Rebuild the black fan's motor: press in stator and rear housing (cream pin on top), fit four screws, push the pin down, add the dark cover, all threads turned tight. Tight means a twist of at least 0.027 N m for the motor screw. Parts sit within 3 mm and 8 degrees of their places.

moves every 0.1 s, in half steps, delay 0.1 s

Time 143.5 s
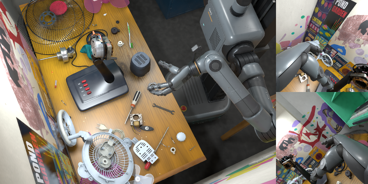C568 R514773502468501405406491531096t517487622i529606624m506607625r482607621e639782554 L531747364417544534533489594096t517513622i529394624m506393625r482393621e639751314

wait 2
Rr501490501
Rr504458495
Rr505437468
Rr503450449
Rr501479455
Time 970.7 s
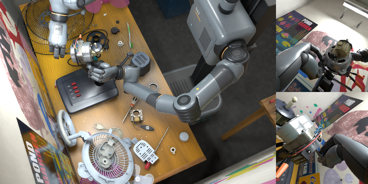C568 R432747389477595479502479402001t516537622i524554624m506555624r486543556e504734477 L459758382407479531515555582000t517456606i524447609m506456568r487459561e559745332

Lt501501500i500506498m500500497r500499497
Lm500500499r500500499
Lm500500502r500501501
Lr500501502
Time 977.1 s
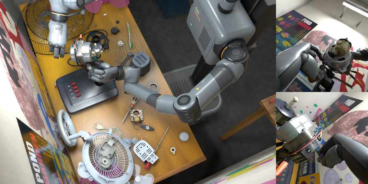C568 R432747389478595479502479402000t517537622i524554624m506555623r486543556e504733477 L459759382407481532516556581005t517469608i525439609m506456575r487460567e559745331

hold
R502500501
L500500500
R501500503 L502494501504500500500
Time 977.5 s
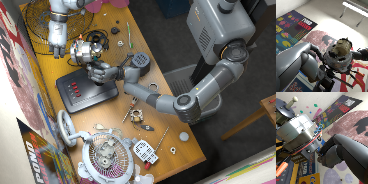C568 R432747389478595479503479402000t517537622i524554624m506555623r486543556e504734477 L459759382407481532516556581005t517469608i525439609m506456575r487460567e559745331

L502486501513502501500
L502484501519500500500
L500490504522498499500
L498496508519498500500
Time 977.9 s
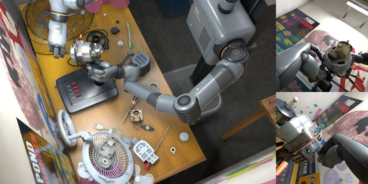C568 R432747389478595479503479402000t517537622i524554624m506555623r486543556e504734477 L459757382407478529516547587005t517469608i525439609m506456575r487460567e559746331

L496498507513498501500
L495498504509498501500
R501500498
hold
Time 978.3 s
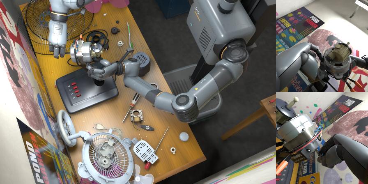C568 R432747389478595479503479402000t517537622i524554624m506555623r486543556e504734477 L459756383407475526515539591004t517469608i525439608m506456575r487460567e558748333

hold
Li500499501
Lt500497500i500502501
L496500500t500495500i500504501
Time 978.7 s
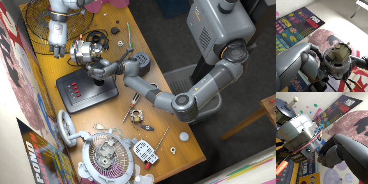C568 R432747389478595479502479402000t517537623i524553624m506555623r486543556e504734477 L459756383407475526515539591004t517468608i525440608m506456575r487460567e558748333

L495500501
Rt503528487m500487493 L493500503t500496499i499505500
Lt500501499
Li500505500
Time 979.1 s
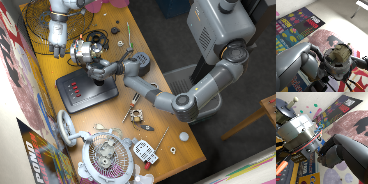C568 R432747389477595479502479402000t517537623i524553624m506555623r486543556e504734477 L459756382407474525514539591000t517465608i525443609m506456575r487460567e558748333

Li500505500
L494500506498502499500t501496498i500502499
Lt502485493i499510493m500500498r500500498
Lt505476486i499519485m500500497r500500497
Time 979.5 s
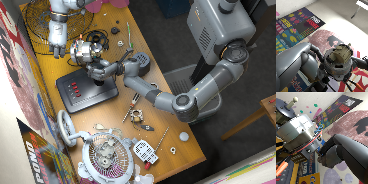C568 R432747389477595479503479402000t517537623i524553624m506555623r486543556e504734477 L459756382407475526515539591000t517465607i525446608m506456574r487460567e558748333

L496500502t506473482i498522482m500500497r500500497
Lt507476484m500500497r500500497
Lt507475484i498523483m500500497r500500497
Lm500500497r500500497
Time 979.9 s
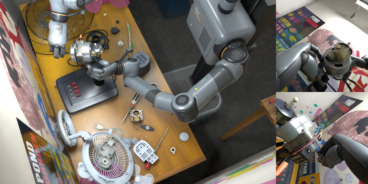C568 R432747389478595479503479402000t517537622i524553624m506555623r486543556e504734477 L458756383407475526515539591000t515461605i525447607m506456570r487460563e558748333

L498500503m500500497r500500497
L501498503
L502498504t509476482i498522480m500500497r500499497
L505498503
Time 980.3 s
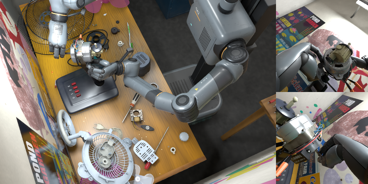C568 R432747389478595479503479402000t517537622i524553624m506555623r486543556e504734477 L459756383407475526515539591000t514461606i524447608m506456567r487460559e558748332

L508498502
L510498503m500499498r500499499
L512498503
L512498503
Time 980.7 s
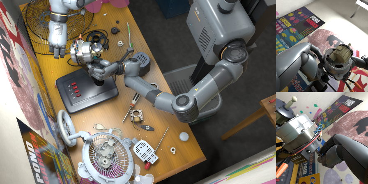C568 R432747388478595479503479402000t517537622i524553624m506555624r486543556e504734477 L460756383407475526515539591000t514461607i524448607m506455564r487458557e558748332

Lt510472479i498525479r500499499
hold
hold
Lt511471477i498525476
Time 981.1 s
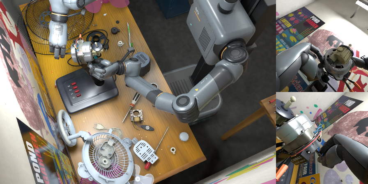C568 R433747388478595479503479402000t517537622i524553624m506555624r486543556e504734477 L460756383407475526515539591000t513461608i524449609m506455564r486457556e559748332

hold
hold
hold
hold
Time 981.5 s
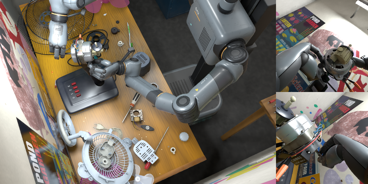C568 R433747388478595479503479402000t517537622i524553624m506555624r486543556e504734477 L460756383407475526515539591000t513460609i524449609m506455564r486457556e559748332

hold
hold
Lt512471475
hold
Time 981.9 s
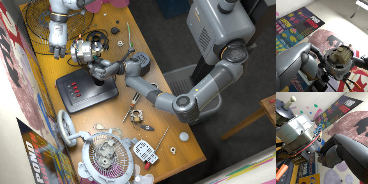C568 R433747388478595479503479402000t517537622i524553624m506555624r486543556e504734477 L460756383407475526515539591000t513460609i524449609m506455564r486457556e559748332

hold
hold
hold
hold
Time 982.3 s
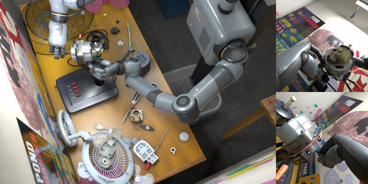C568 R433747388478595479503479402000t517537622i524553624m506556624r486543556e504734477 L460756383407475526515539591000t513460609i524449609m506455564r486457556e559748332

hold
hold
hold
hold
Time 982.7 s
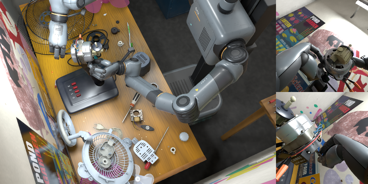C568 R433747388478595479503479402000t517537622i524553624m506556624r486543556e504734477 L460756383407475526515539591000t513460609i524449609m506455564r486457556e559748332

hold
hold
hold
hold
